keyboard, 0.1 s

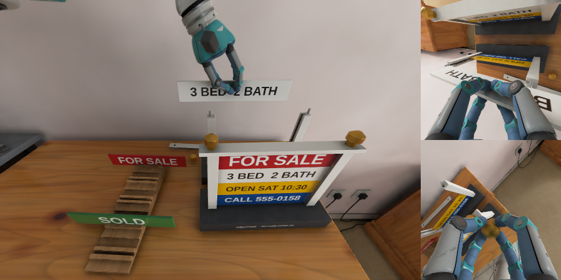R 325 92 178, 9 89 44, -1 44 -90, 21, tips 0 -17 123, 17 0 123, 0 18 123, -17 0 123. L 50 113 349, 50 87 0, -60 34 -72, 5, tips 0 8 123, 9 0 122, 0 -10 122, -10 0 123. Base. Head 26 37. Camera 427, 0 60 80, 100 0 0

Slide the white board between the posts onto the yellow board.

R> x15 L> d19 f4 w6 q1 x5
